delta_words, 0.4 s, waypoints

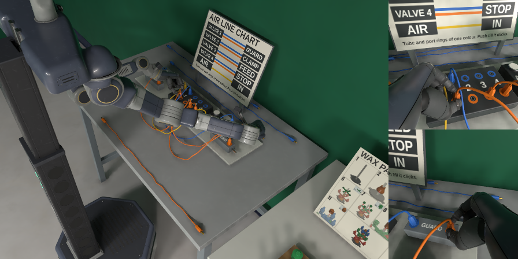R 240 1058 1080, -29 81 51, 84 -4 54, 1, tips 14 37 123, 16 60 125, 7 45 63, -10 44 55, -22 42 51. L -56 1057 1333, 42 80 -42, -73 3 -68, 1, tips 16 -36 123, 17 -59 125, 7 -46 62, -10 -43 55, -22 -42 51. Base. Camera 1980, 1 70 72, 100 -1 0

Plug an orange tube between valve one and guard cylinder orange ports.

R left 1 down 14 tipaway 0 close 1t504524489i505475488m500500500r500500500l500500500 L left 1 down 14 tipaway 0 close 1t503474489i504526488m500500500r500500500l500500500
